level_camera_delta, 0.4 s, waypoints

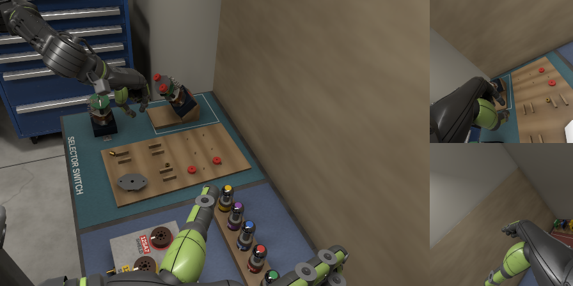R 65 248 161, 56 14 82, 83 -6 -55, 96, tips 15 -12 123, 21 106 124, 4 106 125, -13 107 122, -28 104 102. L -145 540 668, 14 99 7, -76 15 -63, 3, tips 16 -33 123, 16 -58 124, 6 -44 73, -10 -40 65, -21 -39 58. Base. Camera 684, 6 69 72, 100 -9 0

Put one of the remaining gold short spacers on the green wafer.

R501500499500500500500 L575573443495536517509t499505501i498492502m500499501r500499501l501500501 B500500500
